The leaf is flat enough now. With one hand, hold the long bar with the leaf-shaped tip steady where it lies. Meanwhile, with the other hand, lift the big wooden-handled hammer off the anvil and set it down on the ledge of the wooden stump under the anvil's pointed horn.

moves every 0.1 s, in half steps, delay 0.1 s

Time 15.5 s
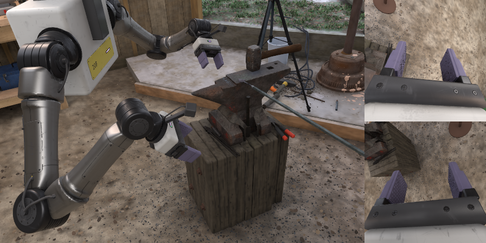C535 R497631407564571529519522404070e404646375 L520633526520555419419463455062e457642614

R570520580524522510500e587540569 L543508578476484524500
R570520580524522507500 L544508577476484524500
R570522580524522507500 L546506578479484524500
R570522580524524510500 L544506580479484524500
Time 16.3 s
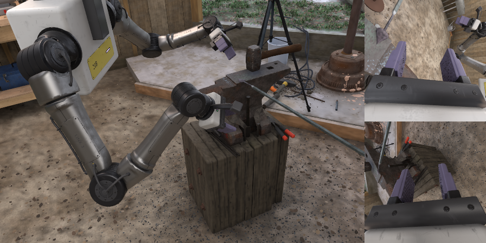C535 R529640443565569533482556419045e440660411 L541635562527532409452422459062e451641619

R570522580524522510500 L546506578477484522500e517496495
R571522579524522507500 L546506578479484524500e520492497
R571522579524524507500 L544506580479482524500
R570522580525524509500e543484558 L544506580479482524500
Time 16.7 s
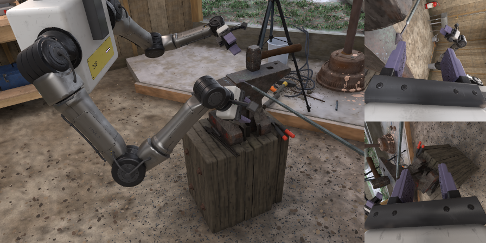C535 R542644458565568534467566432045e447660425 L549636576532523408468411467062e454641618

R571524579525522509500e548474529 L547508580477484522500
R573528572523522509500e548468520 L550510574477484522500
R574534567523524509500e549464516 L556516554477482522500
R571540562524522507500e546464522 L556522535479484524500
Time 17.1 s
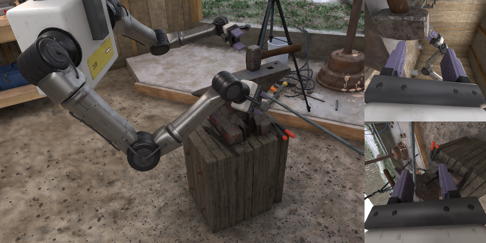C535 R557649475566566535453573451045e457655435 L559638593540513409487403480062e461637617

R559540546521518507500e538472519 L549526513483486520500
R542532529514514506500e528478512 L537522500487490513500
R521518513508508503500e516486502 L520514495493494507500
hold
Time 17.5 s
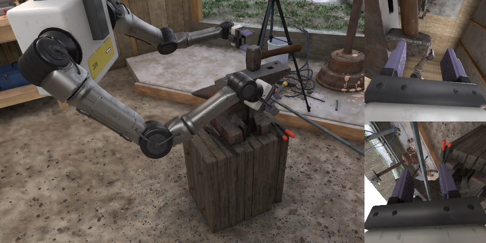C535 R570657486568565535443576468045e466648439 L569643598547507412502400493062e470635612

hold
L499502501
hold
hold
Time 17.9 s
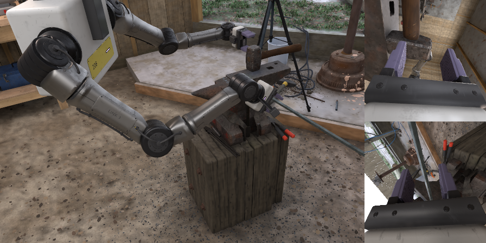C535 R571657486568564535443577470045e466647439 L570643598548507412503400494062e470635612

R503500497 L501500501
hold
hold
hold
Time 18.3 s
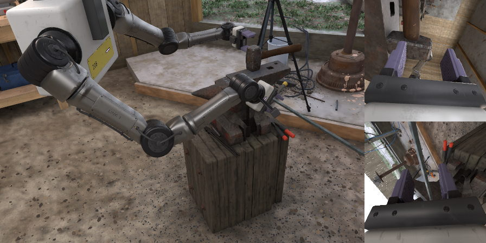C535 R571657486568564535443577470045e467647438 L570643598548507413503400494062e471635612

hold
R508506503 L504508493
R518512510 L511516486
R531518517e524478510 L521526476
R539522520e532466507 L527532468
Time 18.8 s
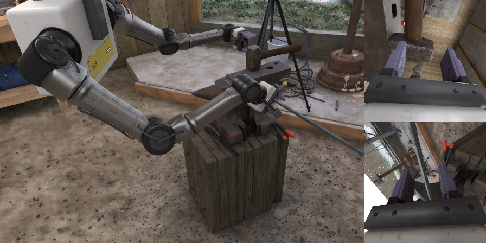C535 R573659487568564535443576470045e468646440 L571645596548507413503400494062e472635610

R542526520e535462513 L530532462
R539528520e534460517 L529528458500498500500
R532528519e531464514 L527520456501498501500
R527524516500500500460e527464510 L526510455
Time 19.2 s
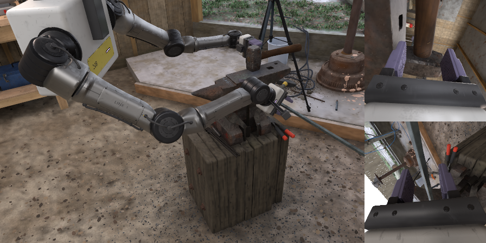C535 R583666492568564535443577470045e476637443 L578652587548507413503400494062e479636602

R520518512500500500460e521472507 L523506458
R514512506500500500460e515478507 L520502463
L516502473
R501502501500500500460 L510502482
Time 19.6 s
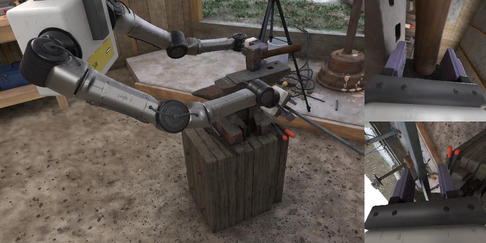C535 R586668493568564535443576470038e480633444 L582653579548507413504400494062e482636599

R499502501500500500467 L506502492
hold
hold
hold
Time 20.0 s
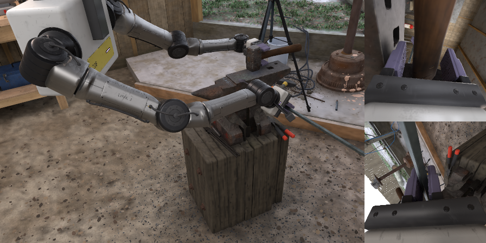C535 R586668493568564535443577470013e480632445 L583653578549507413504400494062e483635597

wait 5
R500502503
hold
hold
hold
L496500493500500500486
L492498486500500500460
L492500489500500500460
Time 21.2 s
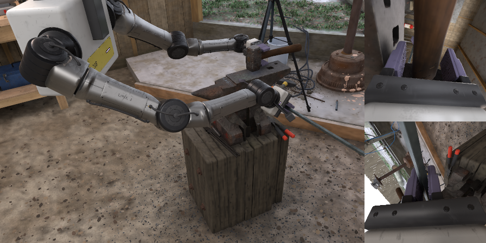C535 R586668493568564535443577470013e480632445 L583653577549507413504400494062e483636597

L496500496500500500460
L500500500500500500460
L500498500500500500460
L499498499500500500462
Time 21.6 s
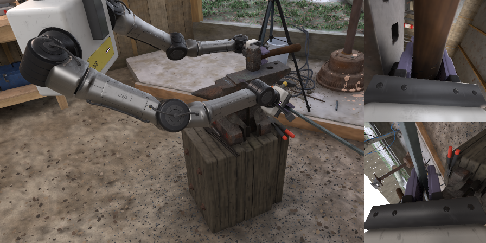C535 R586668493568564535443577470013e480632445 L582653576549507413504400494038e481637597

hold
L500490500499500501500
L499480499497500503500
L499462499496500507500
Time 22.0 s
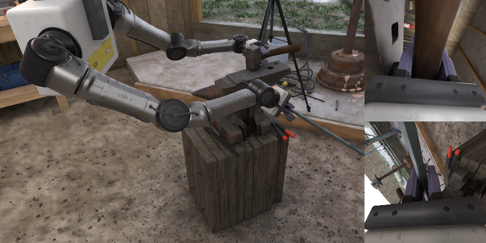C535 R586668493568564535443577470013e480632445 L582653576548507413505400494037e481637597

L499448499494498511500
L499434501491498514500
L494434503491500514500
L493446501491500511500
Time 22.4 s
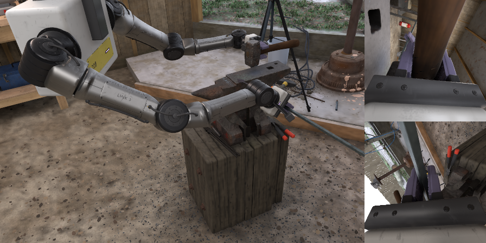C535 R585668493568564536443577470013e480632445 L580645575549508413511401497037e478638600

L494460500494500508500
L500478500
L503484503497500506500
hold
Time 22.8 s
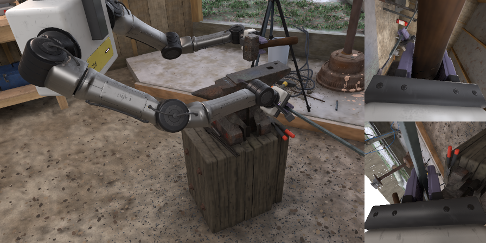C535 R585668493568564535443577470013e480632445 L579640574549507413513401499037e476638603

L504490504497500506500
hold
L506490503497500508500e501490513
Le498478527
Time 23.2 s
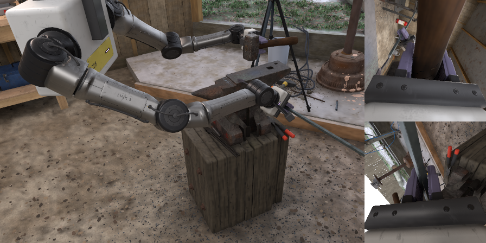C535 R585669493568564535443577470013e480632445 L579639574549507413514401500037e476638603

Le498468538
Le497464540
Le500462537
Le501462535
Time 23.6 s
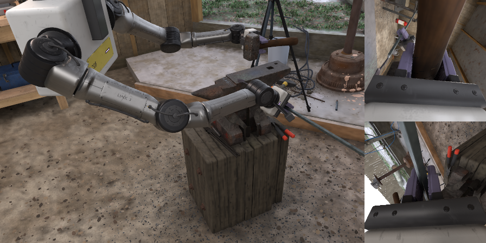C535 R585669493568564535443577470013e480632445 L579639574549507413516401500037e475633609

Le504460533
Le504462530
Le505460526
Le507460524
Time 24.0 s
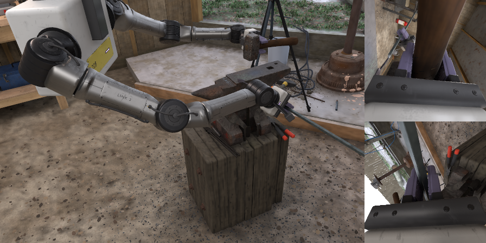C535 R585669493568564535443577470013e480632445 L579640574549508413516401500037e476626615

Le510460521
L500490503e505464520
L492488497499494504500e488478525
L480490488499488504500e470492532
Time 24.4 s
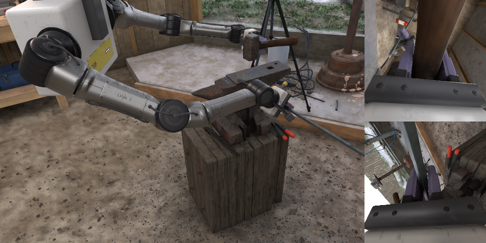C535 R585669493568564535443577470013e480632445 L579640574549508413516401500037e477619619

L468492478499482504500e451498539
L454492473499476504500e442500543
L438492463497470503500e430502543
L428494455497466503500e425514535
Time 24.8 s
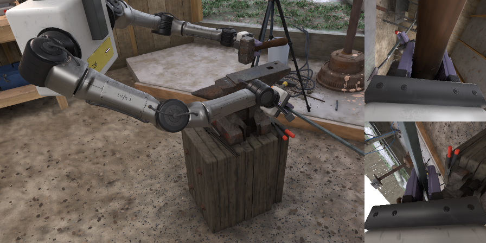C535 R586669493568564535443577470013e480632445 L571640569563509422515401501037e467619626

L424494451499464504500e428530520
L424492451497464503500e429544505
L424490454496464501500e432556491
L417498452500460506500e427574474
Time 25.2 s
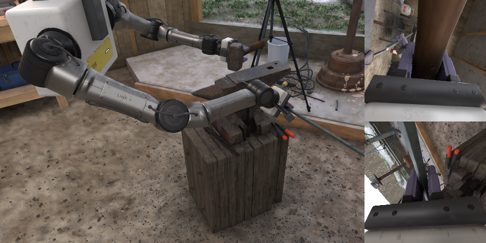C535 R586669494568564535443577470013e480632445 L555640559583508445512401505037e449628630

L406506441500462506500e430580462
L420494450497464500500e443578450
L426492452496464499500e443582436
L426494452496464499500e442584420
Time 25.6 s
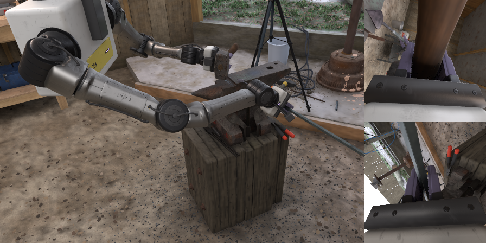C535 R585669494568564536443577470013e480632445 L538642549594510468513401505037e438641623

L423494450496462499500e439584406
L421494448496462501500e436582392
L420494450496462501500e429576382
L420494450496464499500e424562373
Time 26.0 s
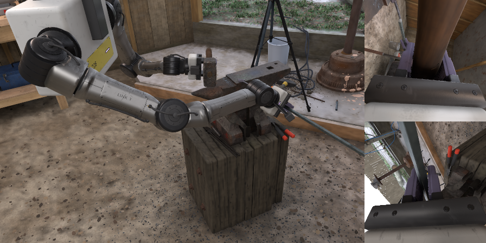C535 R586669494568564535443577470013e480632445 L522642540599510495511401506037e426658604

L424496451497464497500e422548372
L431500455496462499500e428536375
L440508461496462499500
L448522464497466497500
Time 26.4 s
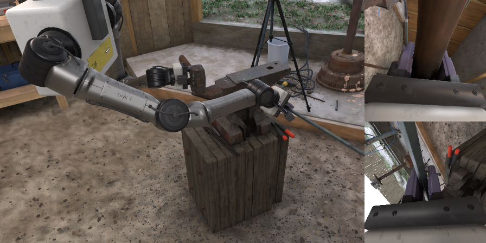C535 R586669494568564535443577470013e480632445 L506644532597510524508401507037e410668579

L454548467497480497500
L462574470
L476594481
L492600491
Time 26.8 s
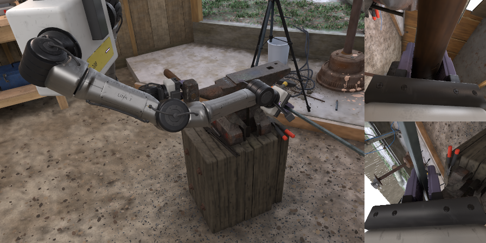C535 R586669494568564535443577470013e480632445 L497657526593509536506400507037e399669567

L501602496497502500500e508500517
L503602497e517502512
L510600502e521504504
L520598506e528506495
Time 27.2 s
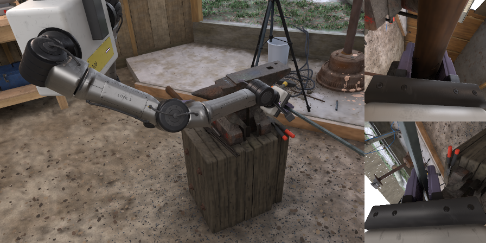C535 R586669494568564535443577470013e480632445 L497681526593508535507400506037e400668570

L535592513497500500500
L548586518
L549574519
L544562516494500500500
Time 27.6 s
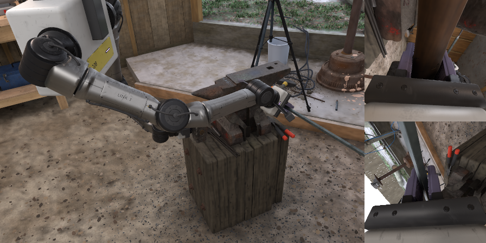C535 R586669494568564535443577470013e480632445 L504701528593508536507400504037e408670569

L530552510
L518544507
L508534503
L504522501
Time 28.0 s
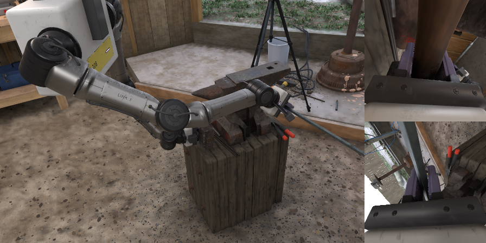C535 R586669494568564535443577470013e480632445 L510714531593508536507400504037e416671566

L503506500
hold
hold
L503492500494500497500
L503492500493500496500
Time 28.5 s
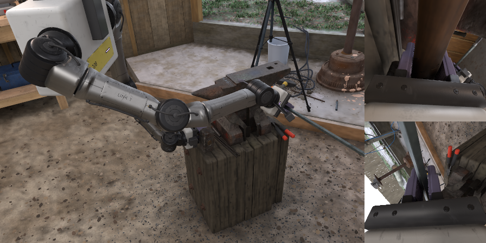C535 R586669494568564535443577470013e480632445 L510716531593509536508400504037e418672565

L503498500
L503508500493500496500
L503512500
L501510499
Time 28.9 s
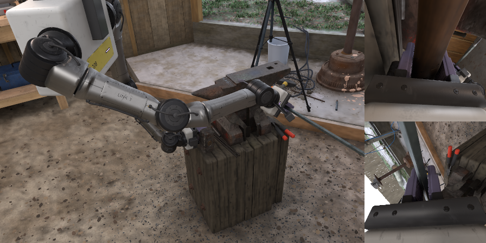C535 R586669494568564535443577470013e480632445 L510718531593507535506400505037e419672564

L501508499
L503506500493500499515
L503510500500500500500
L503510500501500501500
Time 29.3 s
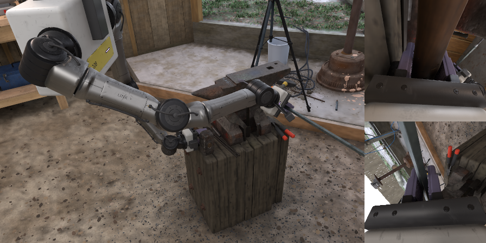C535 R586669494568564535443577470013e480632445 L510720531593506535504400506037e420672563

hold
hold
hold
R500500500500500500532 L497504500500500503510
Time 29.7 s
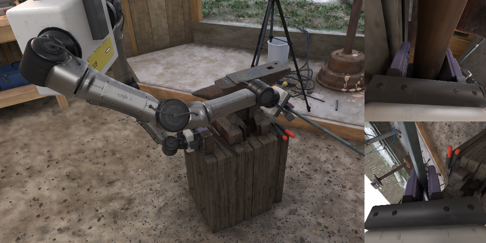C535 R586669494568564535443577470013e480632445 L511721531593506535504400506052e421672563

L492502497
L484500496
L472498491
L461498485
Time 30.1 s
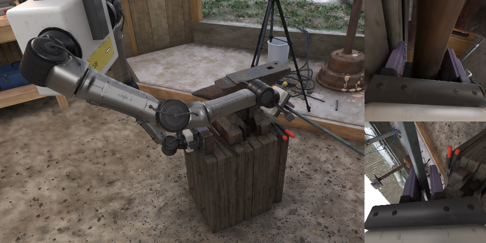C535 R586669494568564535443577470023e480632445 L510721530593506535505400506062e420672563

L452496482
L448494481
L448490481
L452486482
